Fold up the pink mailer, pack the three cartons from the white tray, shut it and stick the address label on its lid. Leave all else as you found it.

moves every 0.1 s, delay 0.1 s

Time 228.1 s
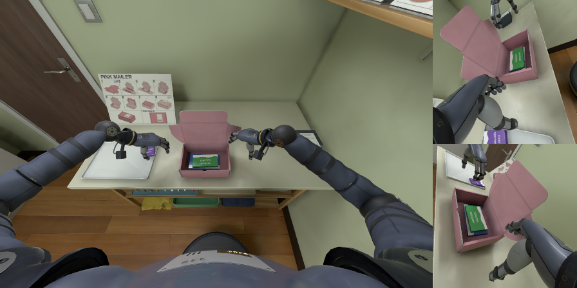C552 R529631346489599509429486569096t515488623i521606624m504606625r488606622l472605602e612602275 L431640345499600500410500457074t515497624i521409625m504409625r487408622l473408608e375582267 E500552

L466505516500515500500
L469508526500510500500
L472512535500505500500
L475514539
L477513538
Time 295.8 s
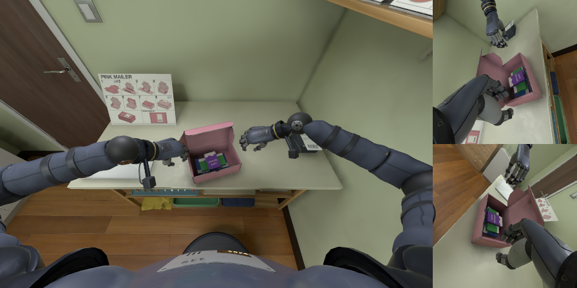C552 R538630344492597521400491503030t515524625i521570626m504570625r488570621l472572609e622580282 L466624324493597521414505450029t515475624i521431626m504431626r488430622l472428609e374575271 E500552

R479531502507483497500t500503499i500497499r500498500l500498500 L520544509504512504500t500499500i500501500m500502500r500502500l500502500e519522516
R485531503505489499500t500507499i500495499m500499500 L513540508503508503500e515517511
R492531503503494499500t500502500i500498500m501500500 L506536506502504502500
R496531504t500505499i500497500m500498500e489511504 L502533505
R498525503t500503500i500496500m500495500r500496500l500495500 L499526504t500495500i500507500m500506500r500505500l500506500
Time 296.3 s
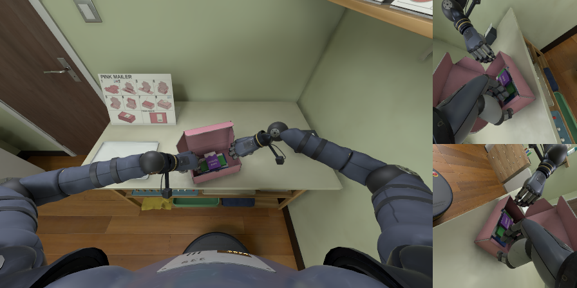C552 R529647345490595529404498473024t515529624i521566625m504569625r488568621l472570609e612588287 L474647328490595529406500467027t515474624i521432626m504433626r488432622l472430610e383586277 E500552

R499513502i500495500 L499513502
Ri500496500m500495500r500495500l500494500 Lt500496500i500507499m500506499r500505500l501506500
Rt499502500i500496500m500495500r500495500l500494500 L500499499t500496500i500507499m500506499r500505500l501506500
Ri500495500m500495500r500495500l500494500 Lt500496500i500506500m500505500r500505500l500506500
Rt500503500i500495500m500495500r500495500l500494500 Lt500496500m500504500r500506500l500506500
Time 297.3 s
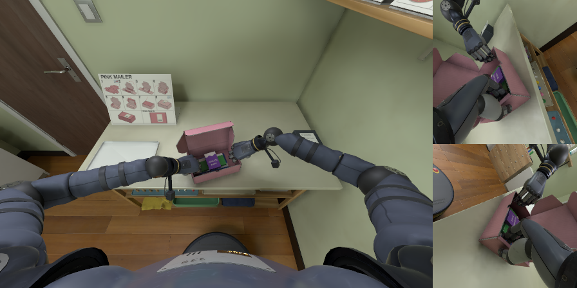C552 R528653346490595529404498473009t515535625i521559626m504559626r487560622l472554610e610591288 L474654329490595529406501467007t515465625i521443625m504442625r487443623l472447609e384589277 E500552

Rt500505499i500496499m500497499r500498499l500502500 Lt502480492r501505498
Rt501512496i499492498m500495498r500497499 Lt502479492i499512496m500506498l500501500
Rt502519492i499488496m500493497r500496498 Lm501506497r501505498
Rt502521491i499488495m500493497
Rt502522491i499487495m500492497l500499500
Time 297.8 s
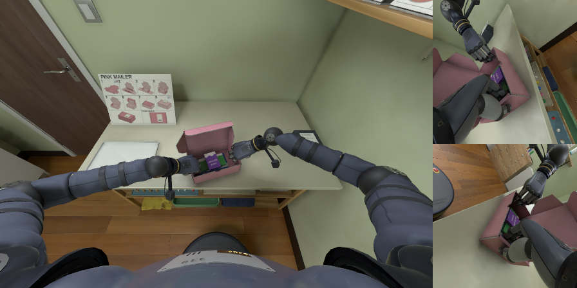C552 R528653347490595529404499473005t515539624i521558625m504559625r487560621l472555610e610591288 L474654329490595529406501467005t515464624i521445626m504444625r487444622l472448609e384589277 E500552

hold
Rm501492497
R498500498500502500500t503521491 L497500502500502500500
R494500495500506500500 L492500507500506500500
R491499492500509501500 L488500510500508500500
R489499491500510501500 L487500511500509500500
R489499491500510500500 L487500511500510500500
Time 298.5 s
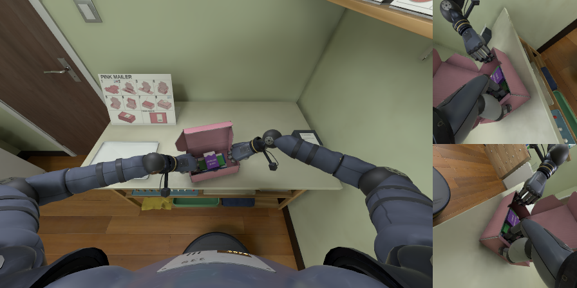C552 R526653345492595530402498481004t515538624i520557625m504558625r487559621l472554610e611591287 L471654331492595530403500474005t515464624i521446626m504444625r487444622l472448609e382585278 E500552

R489499492500510500500 L487500512500510500500
R489499492500510500500 L487500512500509500500
R489500491500510500500 L487500512500509500500
R491499493500508501500t501513496i500494498m500496499r500499500 L489500509500508499500t501488496i500507497m500503499r500502499
Rt500501500i500499500m500499500r500499500 L494500504t500499500i500501500m500501500r500501500
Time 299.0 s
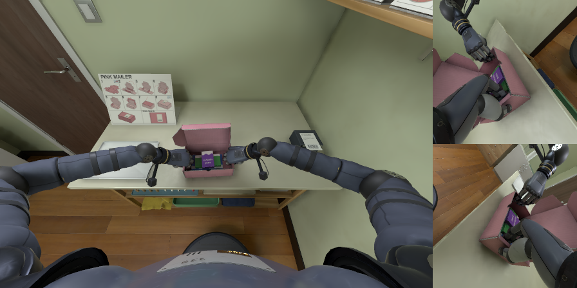C552 R521653340499595531400499499004t515538624i520557625m504558625r487559621l472554610e611593286 L464654338498595531400500492005t515465624i521446626m504444625r487444622l472448609e381577281 E500552

R500499500500501500500t500499500i500501500m500501500r500501500l500502500 Lt500501500i500499500m500499500r500499500l500499500
R501500500t500498500i500502500m500502500r500503500l500503500 Lt500502500i500497500m500497500r500497500l500497500
Rt500497499i500503499m500504499r500504500l500505500 Lt500503499i500496499m500496499r500496500l500495500
Rt500492499i500506499m500507499r500507500l499510500 Lt500506500i500490500m500493500r500492499l500490500
Rt500489500i500510500m500509500r500509500l500514500 Lt500509500i500487500m500490500r501492499l500486501
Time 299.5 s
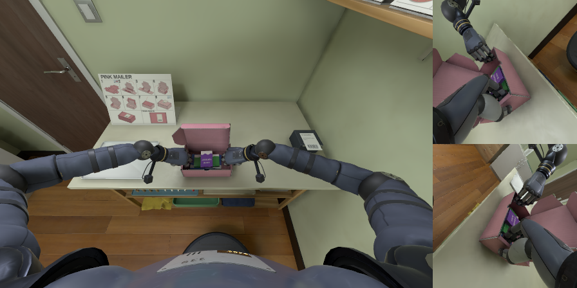C552 R520653339499595531400498503010t514535625i520560625m504561626r487562622l472557610e611594285 L462654339500595531400501496011t515467624i521442626m504441625r487441622l472445609e381577281 E500552

Ri500507500m500506500r500505500 Li500491500m500492500r500491500
Rl501506500 Lr500495500l500491500
hold
Rt501499500 Lt501500500
Ri501500500
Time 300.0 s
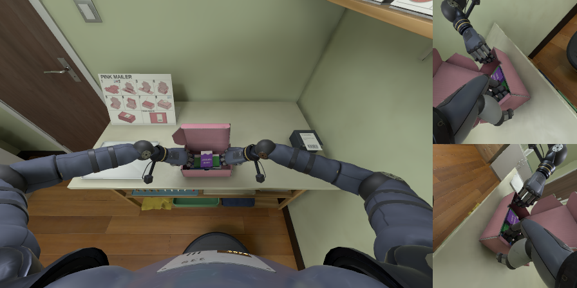C552 R520653339499595531400498503029t514525625i520569625m504569625r487570622l473571610e611594285 L462654339500595531400501496030t514476624i521431625m504431625r487430622l472429609e381577281 E500552

hold
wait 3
R500492499 L500492499
R500475497 L500475497
R498467496499503501500t500498500i500503500m500502500r500502500l500503500 L496465496499498500500t500507500i500493500m500492500r500492500l501492500e490482494
R494475496498510504500 L487468497497495499500t500513500i500487500m500487500r500488500l501487500e488481490
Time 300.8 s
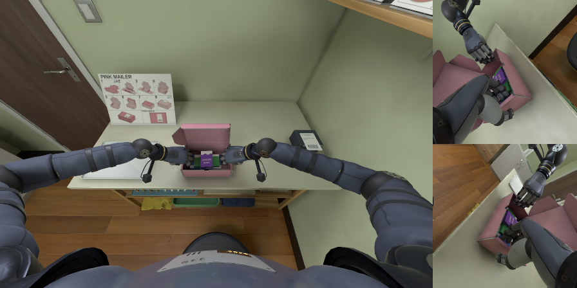C552 R520648339499595531400498503030t515524624i521569625m504569625r487570622l473571610e612592285 L463649338500595531400501496030t515476624i521431625m504431625r487430622l472428609e379575280 E500552

R489486497497515507500 L479475499496492497500r500489500
R486493498496519508500 L473480501495489497500m500494500l500495500
R485496498496520509500 L471482502494488497500
R485497499496520508500 L471482502493488496500
R483497500495521507500 L473482505493488496500
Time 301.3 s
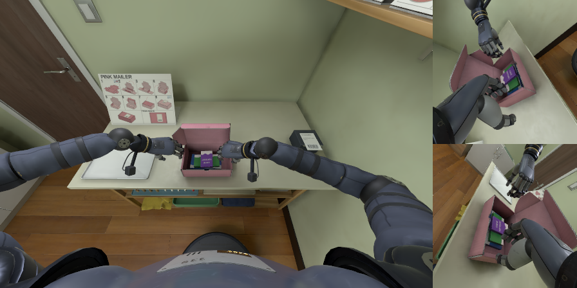C552 R514640337495597526406487531034t515522624i521572625m504571625r487572622l473574610e611596283 L451635338500597523402505480056t515488624i521418625m504418625r487417622l473415609e372566272 E500552

R481498502495521507500 L477482513492488497500
R478499504494522505500 L481483523491489497500
R474499507493522503500e463522508 L486482533490489498500
R472500509492522502500e457518512 L489482539488489498500
R472501510491522501500 L491482542488489498500
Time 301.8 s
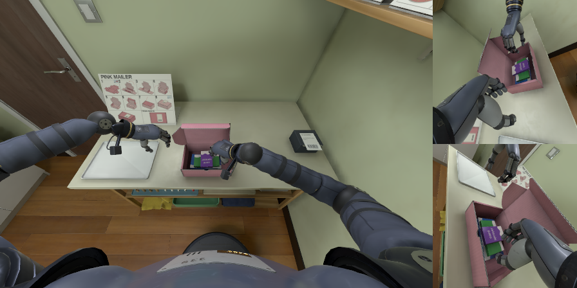C552 R503639339493598517428484567034t515522624i521572625m504571625r487572622l473574610e596609283 L439625347502600508410505458056t515489624i521418625m504418625r487417622l473415609e372563271 E500552

R475503510492519500500 L498485539491491498500i500501500e519497533
R481506510495514500500 L511490533495496499500e520497531
R488509511497508500500 L525497527500501500500t500499500
R495513512 L539502522504506501500t500499500
R499512510500501500500 L537504515504507501500
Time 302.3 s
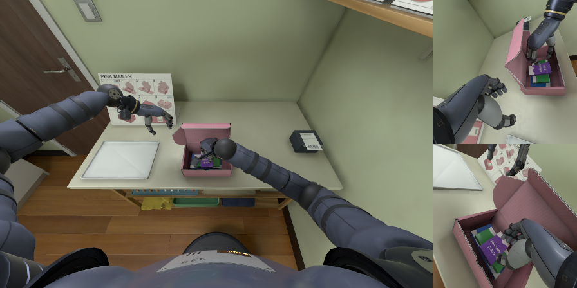C552 R491642344496600506452493587034t515522624i521572625m504571625r487572622l473574610e577615288 L443618366506600494415502448056t515489624i521418625m504418625r487417622l473415609e382562288 E500552

R501507505 L520503507
hold
hold
L499499499501500500500
L500500500
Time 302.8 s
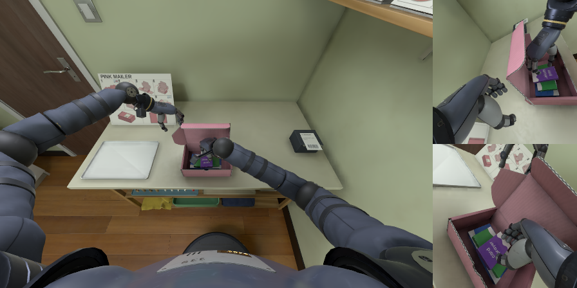C552 R491645347496600506453493588034t515522624i521572625m504571625r487572622l473574610e576615288 L452620370504600497412503453055t515488624i521419625m504418625r487417622l473415609e388564295 E500552

R501504501
R499511501
R498517501
R498519502
R499515502 L507501499m500501500r500501500
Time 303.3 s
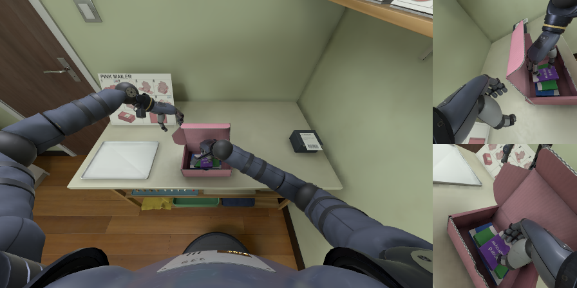C552 R490649347496600506453493588034t515522624i521572625m504571625r487572622l473574610e575616287 L452620370504600498412503453055t515488624i521419625m504418625r487417622l473415609e388564294 E500552

R499508500 L523503498499499500500
L529505498498496499500t500495500i500505500m500505500r500505500l500504500
L521505498498492498500m500505500r500505500e503498503
L510504497498488498500t500495500i500505500m500505500r500505500l500504500e497495498
L504503496498485497500t500496500i500503500m500504500r500504500l500504500e493495494
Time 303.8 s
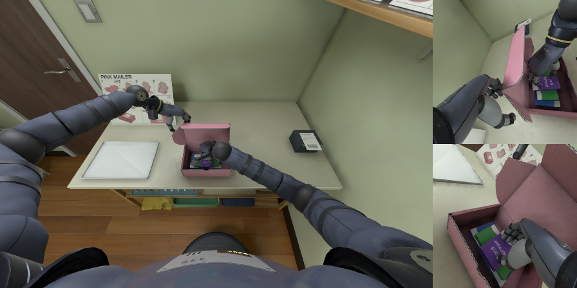C552 R489652348496600506453493588034t514522624i521572625m504571625r487572622l473574610e574616286 L461621369506600496415503447048t515485624i521422625m504422625r487421622l473419609e390565297 E500552

L503503495498484497500t500494500i500504500m500501500
L504503496498484497500t501485497i500508498m500504499
Rt502500500 L504503497498484497500t502481496i500511498m500505499r500505500l500506500
Rt503500501 L503503498497484495500t503475493i500513497m500508498
L504503498496485493500t503479494i500511498m500507499r500506500l500506500
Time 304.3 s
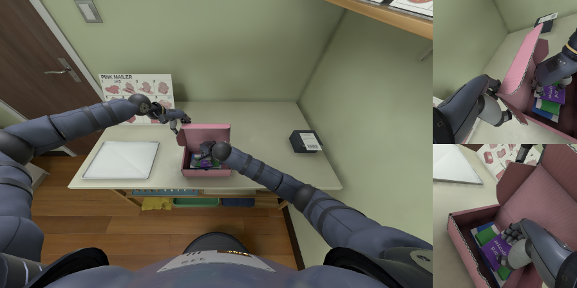C552 R490652348496600505453493588034t514522624i521572625m504571625r487572622l473574610e574616287 L464623366512599495434504425028t514473623i521431624m504428624r487426622l472424610e387563294 E500552

L504504499495487491500i500510498m500506499r500505500l500505500
L504504500494488490500t503490498i500508499r500506500l500506500
L504506501494488489500t503496500i500505500m500501501r500505500l500505500
Rt504500500 L505507501494488488500t504490497i500508498m500502500
L505508501495488488500t505483494i499510497m500503500
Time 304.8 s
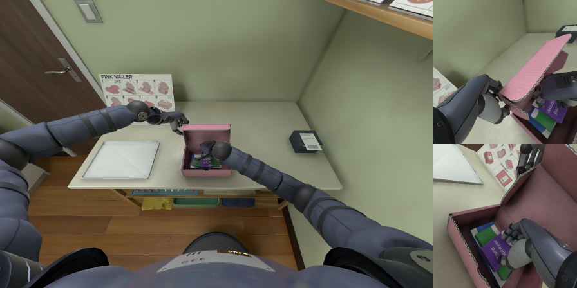C552 R490652348496600506453493588034t514522624i521572625m504571625r487572622l473574610e574616287 L465624366530595492457506410013t513465622i521437624m504436623r487436622l472434610e385565292 E500552

L506508501495488488500i500508497m500503499e498506496
L506509501496489488500t504483494i500510497m500504499r500503500l500503500
Rt504500501 L507509502497490489500i500511497m500504499r500504500l500504500
L505508502497490490500t502487495i499512497
Rt504500501 L506509502497491491500t501488495m500503500r500503500l500502500
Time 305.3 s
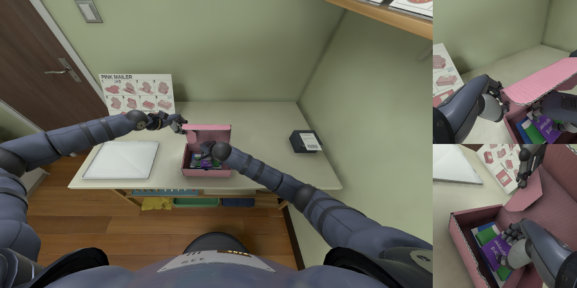C552 R490652348496600506453493588034t515522624i521572625m504571625r487572622l473574610e574616287 L467625366552585495479507402002t516457620i521441623m504441622r487439622l472438610e383569288 E500552

L506509502498492492500t501488495i500511497m500503500l500502500
L507509502498493494500r500502500l500502500
L508510501498494495500
L508510501498495496500t501487496i500512496m500504499r500502500l500502500
hold
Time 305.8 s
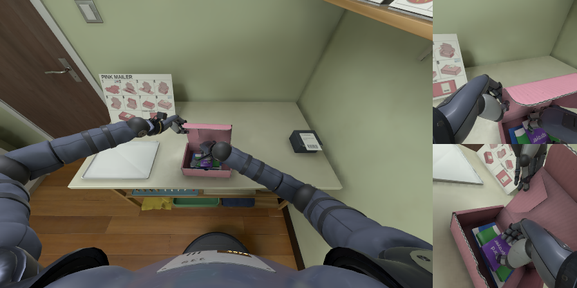C552 R490652348496600506453493588034t516523625i521572625m504571625r487572622l473574610e574616287 L468625368564577503496507400000t515456619i521442624m504442623r487443622l472441610e383574286 E500552

Rt502499500 L505509500i499513496m500506498
hold
Rt502499500
hold
Rt501499501 Lt500488494
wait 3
Rt501499500 L504509499t500491497i499510496
Rt500499500 L503509498499500503500t500496499i500504499m500502499
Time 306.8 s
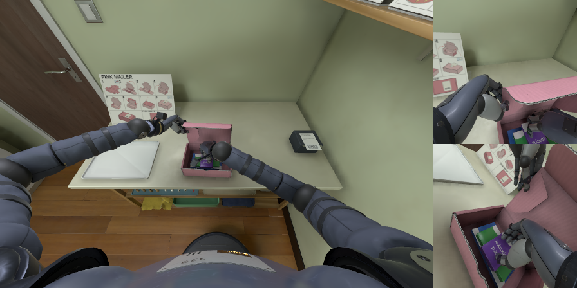C552 R490652348496600506453493588034t516523625i521572625m504571625r487572622l473574610e574616287 L468625368566575505499507400000t515456620i521442625m504442624r487444622l472442610e383575285 E500552

L502508497499500504500t500501500i500499500m500499500r500499500l500499500
L501508497498501504500
L499505498499502504500t500501500i500498500m500499500r500498500l500498500
L497503499499503505500t500501500i500498500m500498500r500497500l500497500
Rt499499501 L496502499499506506500t500507501i500493500m500494500r500491500l500491500
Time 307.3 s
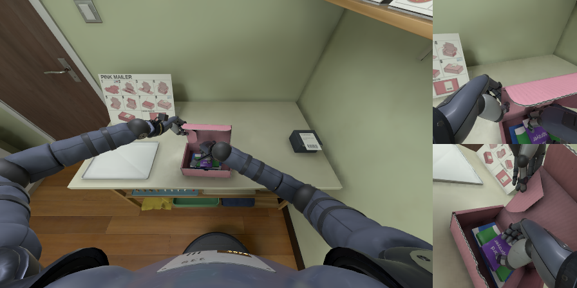C552 R489652348496600505453493588034t516523624i521572625m504571625r487572622l473574610e574616287 L468626366561579503497506400006t514459621i521439625m503438624r487443622l472441610e382575284 E500552

L495500500500508507500t501509502i500496500r500491500l500490500
R502504501 L494499500501509508500t501519502i500489499m500489500r500491500l501490500
R502501501t499498500 L494498501501511508500t502520503i500493500m500493501r500491500l500491500e500484506
R501495501t498498500 L493498502501512507500t501512502i500496500
R501487499 L492497502501513507500i500497501m501497501r500494500l500495500
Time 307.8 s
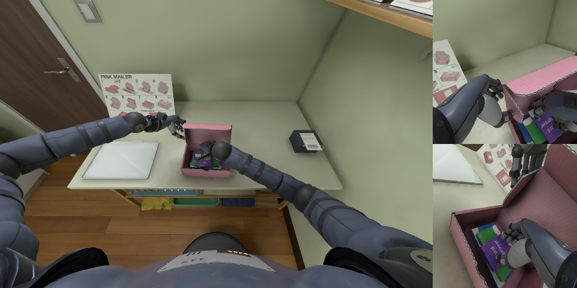C552 R490651348496600505453494588034t516522625i521572625m504571625r487572622l473574610e574616286 L464625365549587495479506402038t515480624i521427625m503427625r487429622l472426610e382568286 E500552

R501478494t499500500 L486495501501513506500i500498500r500496500
R501473487501500501500t500501500 L478491501501511505500t500501500i500497500m500497500r500496500l500496500
R505470481504501502500e511499498 L473486498501505504500t500510500i500489500m500489500r500489500l500489500
R511472478508503503500e518502490 L475480495500500504500t500514500i500486500m500486500r500486500l501489500
R519480479514505505500e526507477 L488475490498495505500
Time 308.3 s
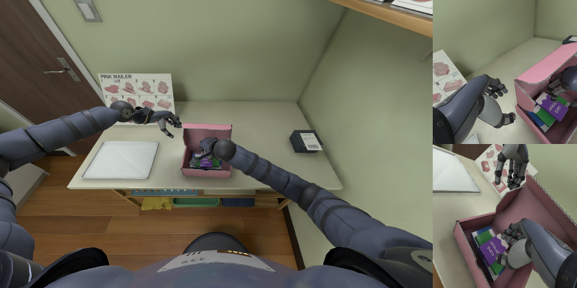C552 R492638342494599510454488588035t515522625i521572625m504571625r487572622l473574610e577615286 L453621365539591489463504407054t515488625i521418626m504418626r487418622l472414610e380564285 E500552

R525488483519506507500 L501472486497491506500l500496499
R529492486521507509500 L507471484496489507500
R529493487521507509500 L509471486496488507500
R528494488521507508500 L509474489496489508500
R529495490521508507500 L512478492494491508500r500501500
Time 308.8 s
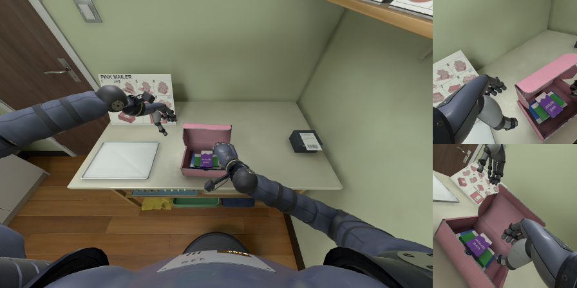C552 R505631335484588546469452582034t515522625i521572625m504571625r487572622l473574610e593620268 L454606358530595489481495402070t515496625i521411625m504410626r487410622l472409608e376555282 E500552

R536496492521510506500e524499453 L518484500492492509500t500495500i500503500m500501500l500501500e520483527
R544498494521511506500e524495454 L526490508489494511500t499500500i500501500m500500499
R549499498520512504500e522492459 L534498518485497512500t500496500i500502500m500502500
R552501501519513503500e518490467 L539505525483498513500t500501500i500499500m500501500l501501501
R553501503518513502500e516489475 L540509529483499513500
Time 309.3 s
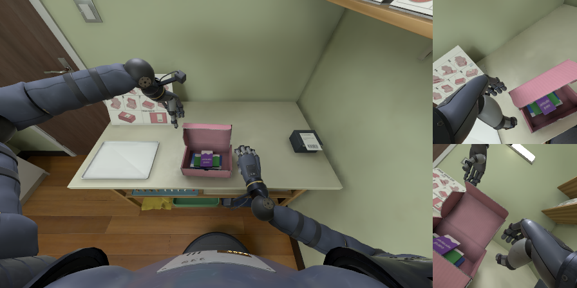C552 R527628333488562578491422561034t515522625i521572625m504571625r487572622l473574610e606619243 L466600361513595472495472404066t515493625i521413625m504412625r487411622l472410608e391547298 E500552

R549501503516512502500e513490483 L538509527484500512500m500499500
R530500502510508501500 L524504515490500508500l500499500
R510500500504503500500 L508501504
hold
hold
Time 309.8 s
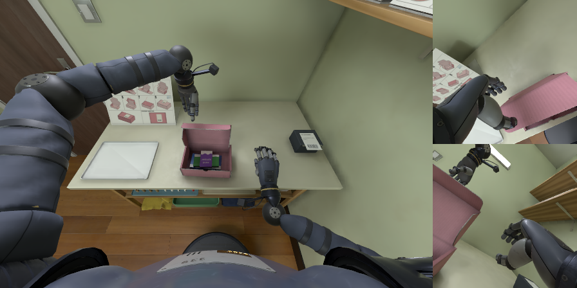C552 R544627334498546589500411546034t515522625i521572625m504571625r487572622l473574610e611615235 L478602369500589454501454411068t515495625i521412625m504411625r487411622l473409609e418545314 E500552

hold
hold
R502501501
L500500500
R499500500
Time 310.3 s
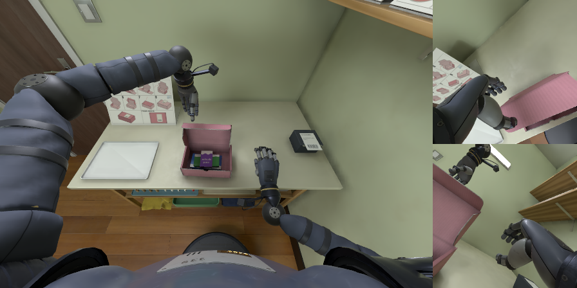C552 R544627334499546589500411546034t515522625i521572625m504571625r487572622l473574610e611615235 L478602369500589455501455411068t515495625i521412625m504411625r487411622l473409609e418545314 E500552

hold
hold
hold
L504512497500504500500t500498500i500501500m500501500r500501500l500501500
R500500500 L506523492502506500500t500493500i500504500m500502500
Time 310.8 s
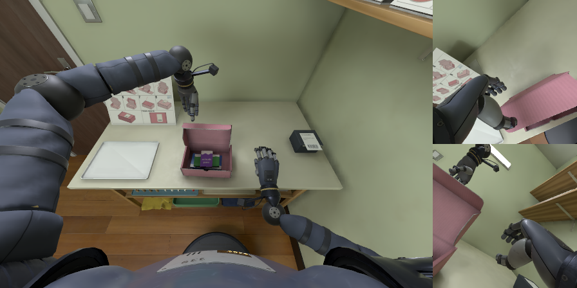C552 R544627334499546589500411546034t515522625i521572625m504571625r487572622l473574610e612615235 L479603369500589455500455411068t515495625i521412625m504411625r487411622l473409609e418545314 E500552

L504522481508504500500t500498500i500502500m500501500r500501500
L500515471515501499500t500501500i500499500m500501500
L498512465518501499500t500503500i500498500
L497512464518500499500t500498500i500504500m500504500r500504500l499500499e473501486
L499514468517500499500t500496500i500503500m500501500r500505500l499501499e478503488
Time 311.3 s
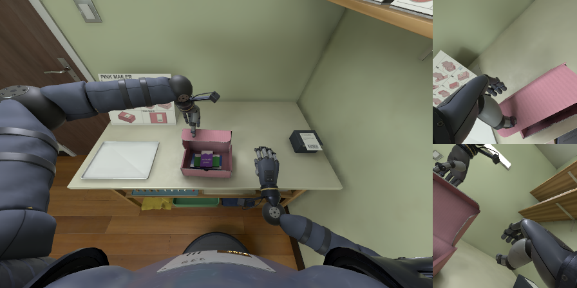C552 R545627334499546589500411546034t515522625i521572625m504571625r487572622l473574610e612615236 L480613357498597476495476403065t515492625i521413625m504413625r487412622l474414610e408548310 E500552

Re500500500 L500517473517500499500t501483499i500509500m500504500l499500499e485509491
L499520478516500499500t501479497i500511499m500506499r500505500l499501498
L499521481515500499500t501487499i500507500m500504500
L499522483514500500500t500495500i500506500m500505500r500509500l499506498
L499522486514500500500t501500500l499506499
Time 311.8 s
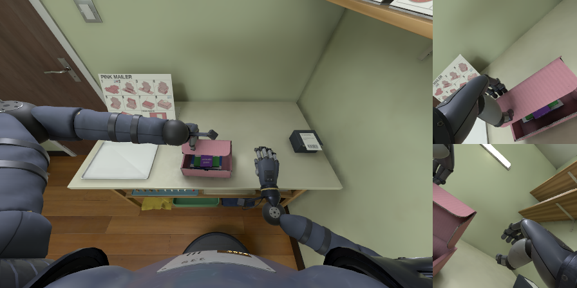C552 R545627334499546589500411546034t515522625i521572625m504571625r487572622l473574610e612615236 L479622345500600508495508400042t515478624i521422625m504419625r487420622l473419609e400554306 E500552

L499520491514500500500t501498500i500505500m500504500r500507500l500506500
L499517494513500500500t501494499m500503500r500501500l500504500
L499515496512500500500m500503500r500501500e505517500
L499514497512500500500i500502500l500502500
L500512499511500500500t501493499m500502500l500502500
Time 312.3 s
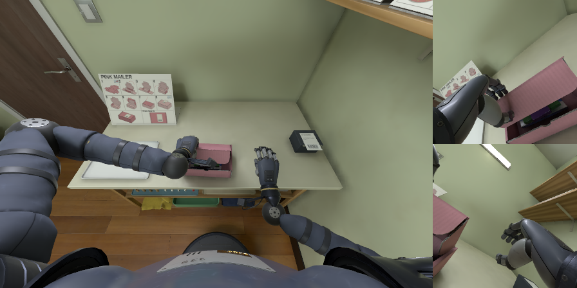C552 R545627334499546589500411546034t515522625i521572625m504571625r487572622l473574610e612615236 L479629341502595532495532406040t515480624i521425625m504424625r487426622l472427609e400565305 E500552

L500510500510500500500i500503500m500502500
L499509500510500500500t501493499
L499510499510499500500
L499512498508499500500
L499513498505499501500m500502499e506510501
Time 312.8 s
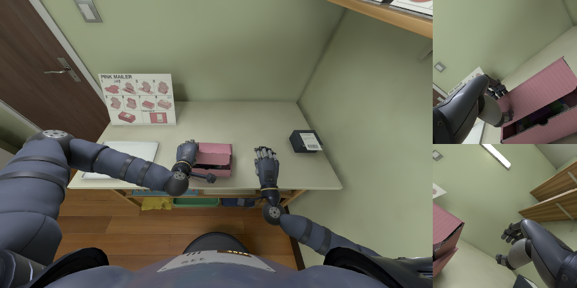C552 R545627334499546589500411546034t515522625i521572625m504571625r487572622l473574610e612615236 L479633340503587550496550414038t515478624i521426625m504425625r487426622l472428609e402573304 E500552

L499514497503499501500
L499514497502500501500
L498513497i500503500m500502500l500501500
L498513498499499501500
L498513498497499501500t501493499r500502500
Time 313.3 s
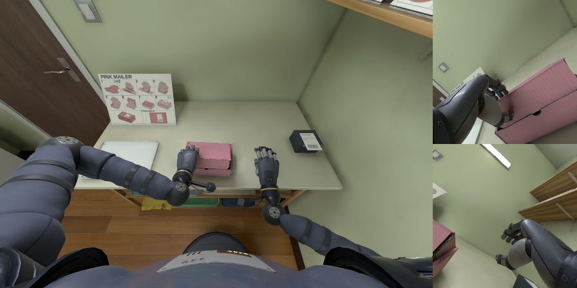C552 R545627334499546589500411546034t515522625i521572625m504571625r487572622l473574610e612615236 L479639337504584554495554416037t515477624i521426626m504425625r487427622l472429609e403578303 E500552

L499511498497500501500t501495499
L499508499498500501500m500502500
Lt500496499i500504499m500504499r500502500l500502500
Lt500496500
hold
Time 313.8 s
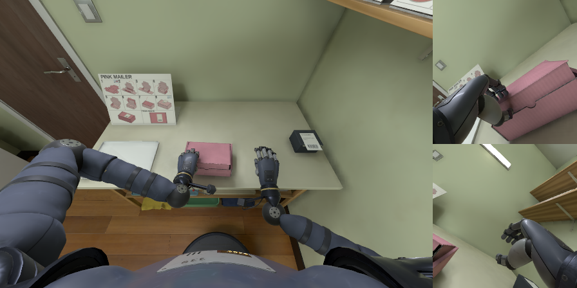C552 R544627334499546589500411546034t515522625i521572625m504571625r487572622l473574610e612615236 L479643336503586551495551414032t516475623i521428625m504426625r487429622l472430609e404580302 E500552

R503500500 L500501500499500500500t500497500i500502500m500502500
R517502502500501500500 L503501497496500500500t500499499i500501500m500501500
R532503504499502500500 L507500492493500500500t500501499i500499500m500499500r500499500l500499500e505496505
R540504505498502500500 L510500490491501501500t500503500i500498500m500497500r500497500l500497500
R541504505499502500500 L510501490490501501500t500505500i500496500m500496500r500495500l500495500
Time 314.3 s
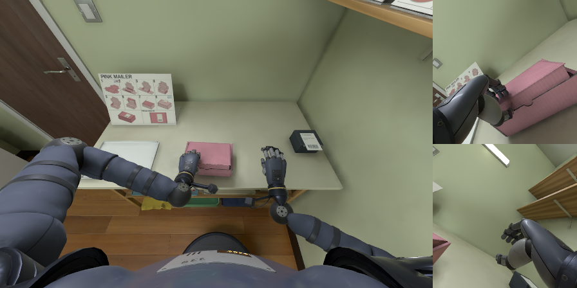C552 R554628335500547588501412547034t515522625i521572625m504571625r487572622l473574610e617611235 L481643333503589545495545411034t516475623i521427625m504425625r487430622l472431609e405580303 E500552

R540504505499502500500 L507505493489500500500t500505500i500496500m500496500r500495500l500495500
R540504505499502500500 L503510497487500501500t500508501i500494500m500495500r500492500l500489500
R540504505499502500500 L501513500485500501500t499507501i500495500m500495500
R540505506498503500500e516475502 L500513502486500501500i500497500e500492503
R540505506 L500509502491500501500t500503500
